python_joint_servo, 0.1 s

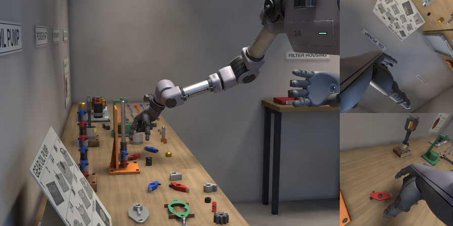R joints -7 50 73 28 -45 77, 407 -685 85, 25 21 -95, 33 -94 -12, 62, tips 15 -6 124, 25 99 126, 5 43 74, -11 40 66, -27 37 59. L joints -50 15 138 -90 -35 3, 294 366 373, 49 86 12, -87 49 6, 96, tips 15 12 123, 26 -105 124, 5 -106 125, -16 -106 122, -40 -102 103. Torso joints 589. Base. Camera 912 1210 504, -31 -94 -16, -95 32 0
right.servo_j([-0.129, 0.865, 1.276, 0.486, -0.778, 1.349])
right.gripper.move(0.062)
right.move_thumb(0.015, -0.006, 0.124)
right.move_index(0.025, 0.099, 0.126)
right.move_middle(0.005, 0.043, 0.074)
right.move_ring(-0.011, 0.040, 0.066)
right.move_little(-0.027, 0.037, 0.059)
left.servo_j([-0.875, 0.264, 2.411, -1.577, -0.615, 0.048])
left.gripper.move(0.096)
left.move_thumb(0.015, 0.012, 0.123)
left.move_index(0.026, -0.105, 0.124)
left.move_middle(0.005, -0.106, 0.125)
left.move_ring(-0.016, -0.106, 0.122)
left.move_little(-0.040, -0.102, 0.103)
torso.move(0.589)
base.move(0.000, 0.000, 0.000)

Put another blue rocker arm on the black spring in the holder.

right.servo_j([-0.186, 0.906, 1.141, 0.593, -0.571, 1.248])
right.move_little(-0.028, 0.037, 0.059)
left.servo_j([-0.874, 0.264, 2.411, -1.576, -0.614, 0.047])
